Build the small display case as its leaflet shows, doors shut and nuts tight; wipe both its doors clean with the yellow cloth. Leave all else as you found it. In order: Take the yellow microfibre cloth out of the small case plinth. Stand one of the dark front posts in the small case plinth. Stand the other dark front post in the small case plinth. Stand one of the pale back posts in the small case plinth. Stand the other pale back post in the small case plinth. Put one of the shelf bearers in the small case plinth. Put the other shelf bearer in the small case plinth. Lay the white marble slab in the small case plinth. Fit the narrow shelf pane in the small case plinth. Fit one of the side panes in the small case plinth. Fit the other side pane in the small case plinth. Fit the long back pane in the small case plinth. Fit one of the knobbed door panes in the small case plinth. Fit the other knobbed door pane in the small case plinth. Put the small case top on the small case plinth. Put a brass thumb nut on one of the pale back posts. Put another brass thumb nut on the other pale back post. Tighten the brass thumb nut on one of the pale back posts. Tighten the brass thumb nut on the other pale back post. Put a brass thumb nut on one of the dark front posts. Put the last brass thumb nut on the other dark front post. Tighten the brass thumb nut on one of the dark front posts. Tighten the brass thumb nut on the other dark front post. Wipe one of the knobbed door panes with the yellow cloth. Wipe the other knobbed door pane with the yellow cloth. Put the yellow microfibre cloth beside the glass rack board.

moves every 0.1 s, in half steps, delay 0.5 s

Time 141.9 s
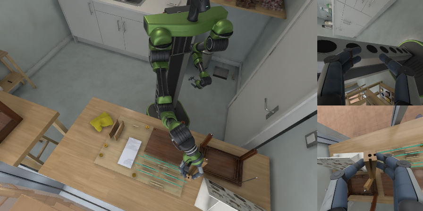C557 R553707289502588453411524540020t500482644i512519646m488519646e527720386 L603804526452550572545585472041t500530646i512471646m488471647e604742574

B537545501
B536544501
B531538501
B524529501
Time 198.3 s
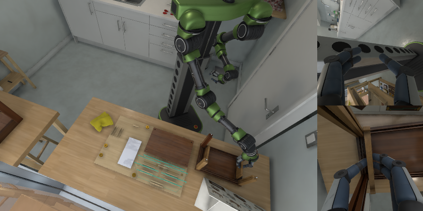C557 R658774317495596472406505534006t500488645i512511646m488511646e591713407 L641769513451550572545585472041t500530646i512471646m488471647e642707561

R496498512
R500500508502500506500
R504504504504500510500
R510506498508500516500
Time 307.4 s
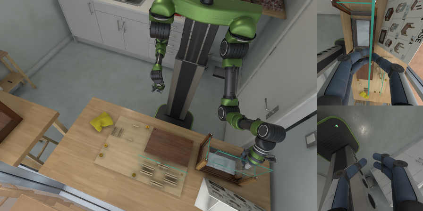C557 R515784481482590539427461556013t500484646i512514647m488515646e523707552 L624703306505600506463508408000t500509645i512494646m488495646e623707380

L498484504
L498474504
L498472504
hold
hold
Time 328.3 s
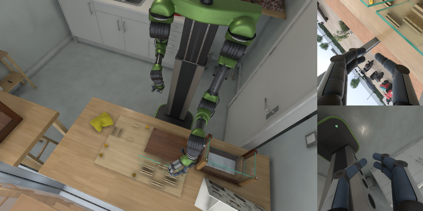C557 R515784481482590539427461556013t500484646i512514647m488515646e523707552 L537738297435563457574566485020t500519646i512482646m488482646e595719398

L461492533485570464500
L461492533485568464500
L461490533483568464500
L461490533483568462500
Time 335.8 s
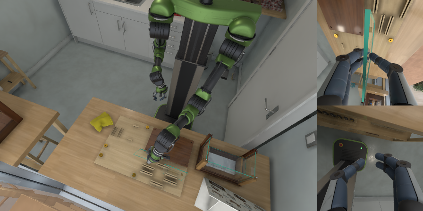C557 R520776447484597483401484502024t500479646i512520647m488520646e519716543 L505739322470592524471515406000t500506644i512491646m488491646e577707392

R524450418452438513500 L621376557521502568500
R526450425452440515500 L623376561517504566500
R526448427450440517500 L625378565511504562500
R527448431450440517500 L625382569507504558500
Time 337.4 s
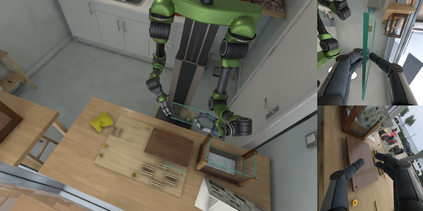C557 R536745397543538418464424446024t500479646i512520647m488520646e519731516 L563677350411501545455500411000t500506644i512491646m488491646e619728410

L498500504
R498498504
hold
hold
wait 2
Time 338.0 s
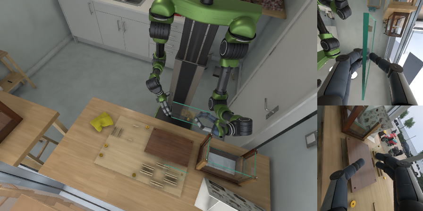C557 R536744397543538418465423446024t500479646i512520647m488520646e519731516 L563677351411500545455500411000t500506644i512491646m488491646e619728410

R504480486482482506500
R509460470464466513500 L498498504500498502500
R511444458450454519500
R511436456444450523500
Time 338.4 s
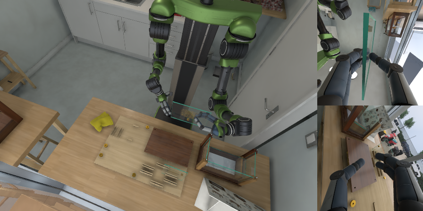C557 R536744397543538418465423446024t500479646i512520647m488520646e519731516 L563677351411500545455500411000t500506644i512491646m488491646e619729410

R507432458441450525500
R503430462441452525500 Lt500477487m500523487
R497430464439456525500
R491428466437458527500
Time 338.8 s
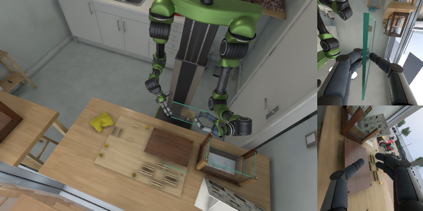C557 R537741394551530419474416452024t500479646i512520647m488520646e519731514 L562677351411500545455500411000t500506644i512491646m488491646e619729410

R483428468435462527500
R477428470435464527500
R469428473433466529500
R463428475433468529500
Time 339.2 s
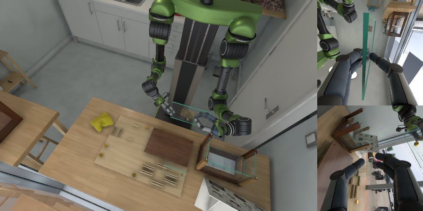C557 R538729387569513429495403477024t500479646i512520647m488520646e518734503 L562677351411500545455500411000t500506644i512491646m488491646e619729411

R454430481431472531500
R450432483431476531500
R448432487429480531500
R446432487429482531500
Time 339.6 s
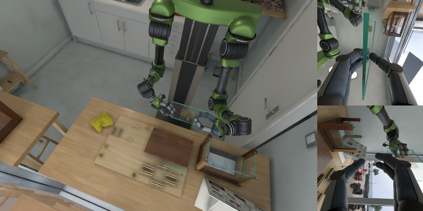C557 R536718382582501443511402514024t500479646i512520647m488520646e516736492 L562677351411500545455500411000t500506645i512491646m488491646e619729411

R446428487427486530500
R446426487427488530500
R448422483427492530500
R450418481427496528500
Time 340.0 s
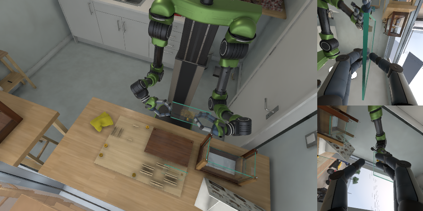C557 R529706378591496458521417552024t500479646i512520647m488520646e513736481 L562677351411500545455500411000t500506645i512491646m488491646e619729411

R454414477429502529500
R463416473433504527500
R489430472448506521500
R517450470464506513500
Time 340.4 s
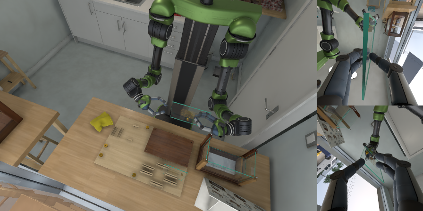C557 R521695376595497468526448582024t500479646i512520647m488520646e508735473 L562677351411500545455500411000t500506645i512491646m488491646e619729411

R536472477
R540486483
R530494491
hold
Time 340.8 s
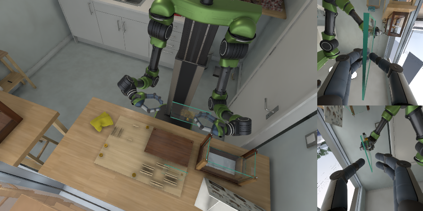C557 R514682371595500469531488594024t500479646i512520647m488520646e502733465 L562677351411500545455500411000t500506645i512491646m488491646e619729411

Lt500478488
hold
hold
R508502500498500498500
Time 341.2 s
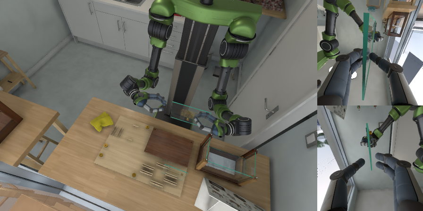C557 R519677367594500467533500594024t500479646i512520647m488520646e502732462 L562677351411500545455500411000t500506645i512491646m488491646e619729411

R520506496498500496500
R532510493496500492500
R542512489496502492500
R550510485496502492500
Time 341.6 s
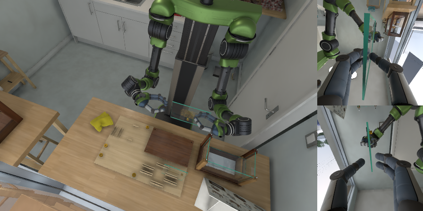C557 R520677367594500466534500594024t500479646i512520647m488520646e503733462 L562677351411500545455500411000t500506645i512491646m488491646e619729411

R556504483
R560498481
R560496481
R558496481 Li500521489m500524486
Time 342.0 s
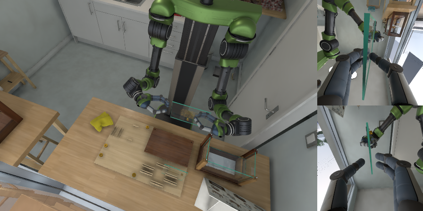C557 R522678366594497467534500594024t500479646i512520647m488520646e504733463 L562677351411500545455500411000t500506645i512491646m488491646e619729411

R552496483
R546496487
R536496491
R524496495
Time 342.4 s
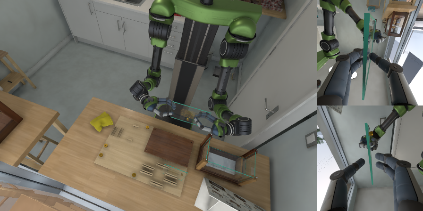C557 R532679362594494466534500594024t500479646i512520647m488520646e507734464 L562677351411500545455500411000t500506645i512491646m488491646e619729411

hold
hold
Rt500505500i500496500m500496500
Rt500506500i500495500m500495500
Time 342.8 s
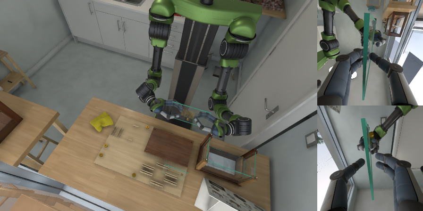C557 R541678359594494466534500594024t500479646i512520647m488520646e509733463 L562677351411500545455500411000t500506645i512491646m488491646e619729411

Rt500506500i500495500
Rt500506500i500495500m500495500
Rt500506500i500495500m500495500
Rt500506500i500495500m500495500
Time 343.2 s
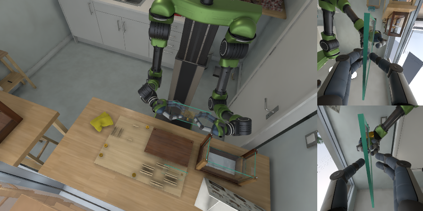C557 R543678358594494466534500594024t500479646i512520647m488520646e510733462 L562677351411500545455500411000t500506645i512491646m488491646e619729411

Rt500506500i500495500m500495500
Rt500505500i500495500m500495500
Rt500501499i500495500m500495500
Rt500507497i500495498m500496498
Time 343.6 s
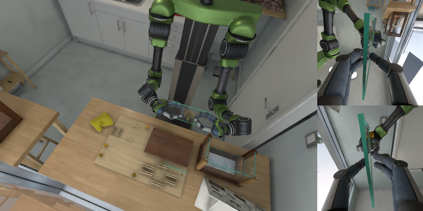C557 R543678358594494466534500594010t500487646i512514647m488514647e510733462 L562677351411500545455500411000t500506645i512491646m488491646e619729411

Rt500518490i500488494m500489494
Rt500527484i500482490m500482490
Rt500528482i500479488m500480489
Ri500479489
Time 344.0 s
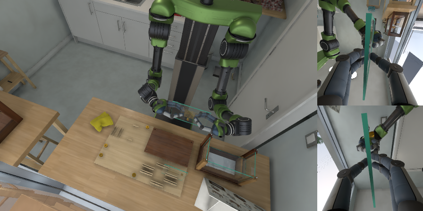C557 R543678358594494466534500594001t500492647i512510647m488510647e510733462 L562677351411500545455500411000t500506645i512491646m488491646e619729411

Rt500526484
hold
hold
hold
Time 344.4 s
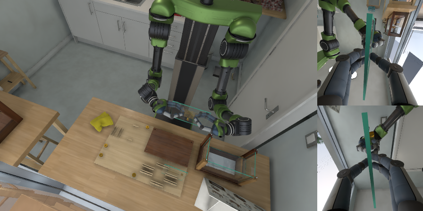C557 R543678358594494466534500594000t500494645i512509646m488509646e510733462 L562677351411500545455500411000t500506645i512491646m488491646e619729411

R498498504
hold
R496498504
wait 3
Lt500489495i500511495m500513494
Lt500499500i500501500m500501500
Lt500501500i500499500m500499500
Lt500502500i500497500m500497500
Lt500503499i500496499m500497499
Lt500509500i500492500m500492500
Lt500512500
Lt500508500
hold
hold
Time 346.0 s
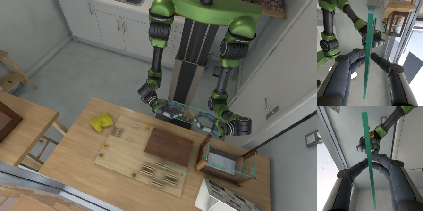C557 R543678358594494466534500594000t500494645i512508646m488509646e510733462 L562677351411499545455500411002t500509646i512489646m488489647e619729411

Lm500499500
hold
hold
L510498498
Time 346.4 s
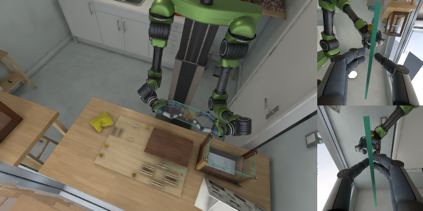C557 R542678358594494466534500594000t500494645i512508646m488509646e510733462 L562677351411499545455500411020t500519645i512482646m488482647e619729411

L524498491
L540498481
L555500475
L565500469
Rt500525485i500479489m500479489 L571500467
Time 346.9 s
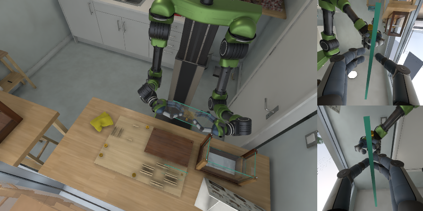C557 R542678359594494466534500594000t500494645i512508646m488509646e510733462 L562677351411499545455500411021t500520645i512482646m488481647e619729411

L573498466
L573498466
L573498466
L575498466
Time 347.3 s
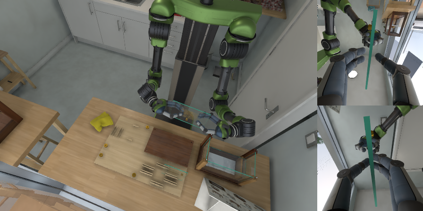C557 R542678359594494466534500594000t500494645i512508646m488509646e510733462 L568677348411499545455500411022t500520645i512482646m488481647e621728409

L587498468500498498500
L603498472500492500500
L624498479500480500500
L638498487502468500500
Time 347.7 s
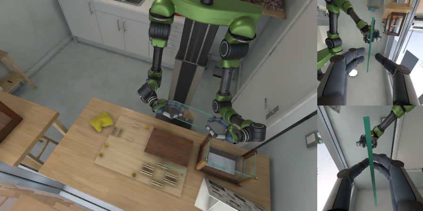C557 R543678358594494466534500594000t500494645i512508646m488509646e510733462 L579677342411499545455500411022t500520645i512482646m488481647e625725404

L642496495500460498500
L636496501500458498500
L614496504498462500500
L590498506498470500500
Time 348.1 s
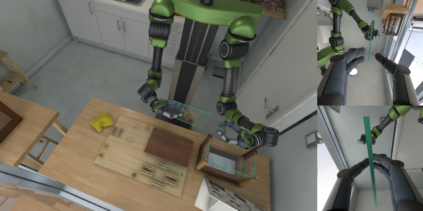C557 R542678358594494466534500594000t500494645i512508646m488509646e510733462 L593677336410499543457500410022t500520645i512482646m488481647e631722400

L554498505500482500500
L526498505
hold
hold
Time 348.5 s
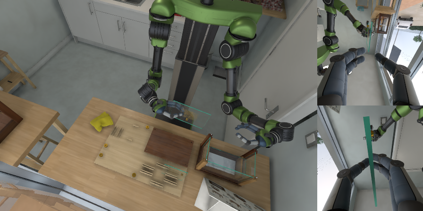C557 R543678359594494466534500594000t500494645i512508646m488509646e510733462 L616677334403500525475501403022t500520645i512482646m488481647e640722403

hold
hold
hold
hold
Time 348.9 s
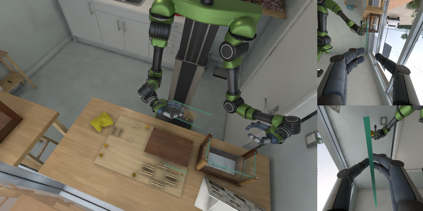C557 R543678359594494466534500594000t500494645i512508646m488509646e510733462 L627677334401500512488500401022t500520645i512482646m488481647e644723407

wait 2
R498512494506502508500 L478516512500504492500
R498526484512504518500 L456538519502508482500
R497546472519506528500 L427566532507514468500
R491560464525510537500 L407588542511520458500
R485568460529512541500 L395604556513526450500
R481568464531514541500 L389612566513528446500
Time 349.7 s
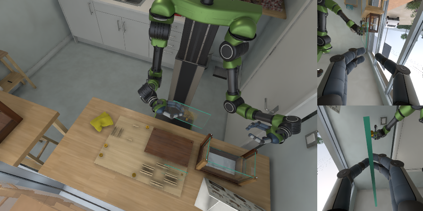C557 R543678358594494466534500594000t500494645i512508646m488509646e510733462 L627677334401500512488501401022t500520645i512482646m488481647e645723407

R481560472529512537500 L390614578511530444500
R482546480525512531500 L394614586511530444500
R488528490 L398612594509530444500
L402612600507530444500
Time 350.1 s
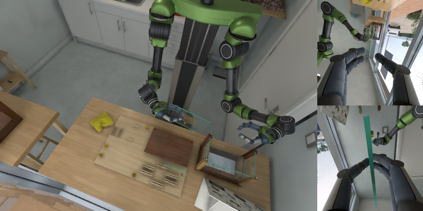C557 R543685354593510463537497593000t500494645i512508646m488509646e509732458 L618686338402513518482506402022t500520645i512482646m488481647e640725408

L406610606505530444500
L412610612503532444500
R498498504500500500500t500524486i500479488m500478488 L420608618501532444500
L429608627499532444500
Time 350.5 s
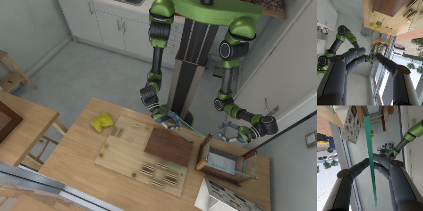C557 R540696348585535461545491589000t500494645i512508646m488509646e509730452 L600706349414538535471520407022t500520645i512482646m488481647e630729414

L447606635497532446500
L469602643499530446500
L497596648503526450500
L523590651507522452500
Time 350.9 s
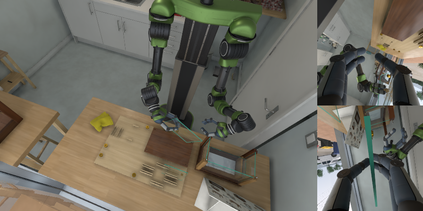C557 R539698348583540460547490588000t500494645i512508646m488509646e510730451 L585725365437559550464535413022t500520645i512482646m488481647e620733424

L547582649509516454500
L567576647513512456500
L583568644515504458500
R500496502 L593560640517500460500
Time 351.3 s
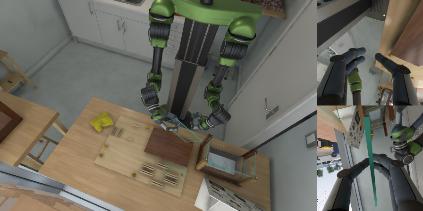C557 R539698348583540461547490588000t500494645i512508646m488509646e510730451 L575743386468574559462547420022t500520645i512482646m488481647e616736441

L601550640517494460500
L605544640517490460500
L605534644519484462500
L601528648521482464500
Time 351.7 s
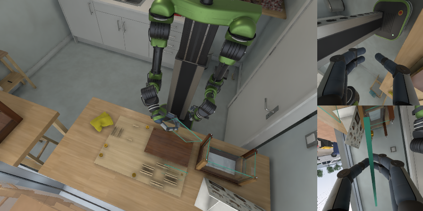C557 R539698348583540461547490588000t500494645i512508646m488509646e509730451 L581757410494576565468560427022t500520645i512482646m488481647e624735460

L591518650521478468500
L581510648521478470500
L565502629518478476500
L548498607516482482500
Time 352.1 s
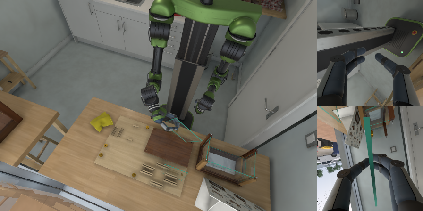C557 R539698348583540461547490588000t500494645i512508646m488509646e509730451 L597766433509569572484572433022t500520645i512482646m488481647e636729480

L529496569510486490500
L513496536506494494500
hold
hold
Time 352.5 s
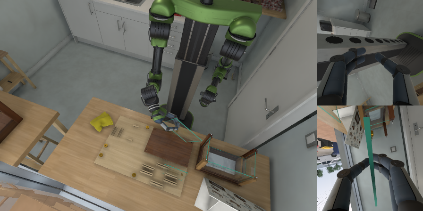C557 R539698348583540461547490588000t500494645i512508646m488509646e509730450 L612770457512558581505581441022t500520645i512482646m488481647e646716498

L500500502
hold
hold
hold
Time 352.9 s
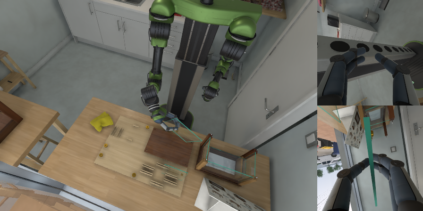C557 R539698348583540461547490588000t500494645i512508646m488509646e509730450 L618769471509551586516584448022t500520645i512482646m488481647e650708507

R502498502 L500502502
hold
hold
R500496504
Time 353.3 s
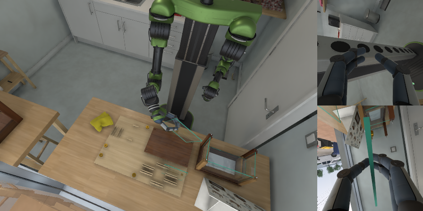C557 R539698348583540461547490588000t500494645i512508646m488509646e509730450 L618769471509550586517584449022t500520645i512482646m488481647e651708506

R500496504
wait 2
B500500503
B499502511
B497504523
B495505536
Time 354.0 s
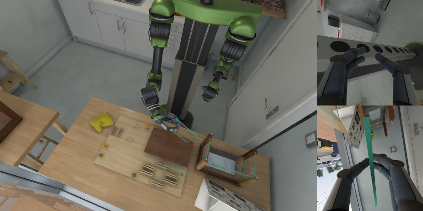C557 R539698348583540461547490588000t500494645i512508646m488509646e510730450 L618769471509550586517584449022t500520645i512482646m488481647e651708506

B493506548
L504500502 B492508558
B491510565
B490510571
B489511576
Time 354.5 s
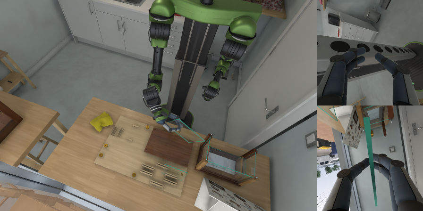C557 R544698347584540463544490589000t500494645i512508646m488509646e512730449 L619769473506550586518584449022t500520645i512482646m488481647e651708509

B489511579
Rt500524487i500479489m500477487 B490511579
B490510576
B490510572
